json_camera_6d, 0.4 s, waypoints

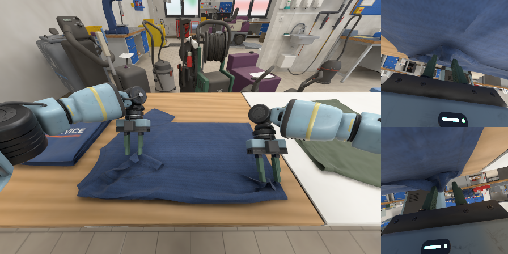R 252 161 404, -1 97 -24, 100 0 0, 36. L -214 92 481, 1 100 -2, 100 -1 0, 36. Base. Head 0 42. Camera 435, 0 -74 -67
{"right": {"position": [0.252, 0.161, 0.404], "rotation": [0.001, 0.242, 0.970, 1.000, 0.005, -0.002], "gripper": 0.036}, "left": {"position": [-0.214, 0.092, 0.481], "rotation": [0.003, 0.022, 1.000, 1.000, -0.006, -0.003], "gripper": 0.036}, "base": [0.000, 0.000, 0.000], "head": [-0.001, 0.733]}

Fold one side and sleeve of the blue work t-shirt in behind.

{"right": {"position": [0.252, 0.153, 0.413], "rotation": [0.001, 0.220, 0.975, 1.000, 0.005, -0.002], "gripper": 0.036}, "left": {"position": [-0.214, 0.086, 0.487], "rotation": [0.003, 0.000, 1.000, 1.000, -0.006, -0.003], "gripper": 0.036}, "base": [0.000, 0.000, 0.000], "head": [-0.002, 0.734]}
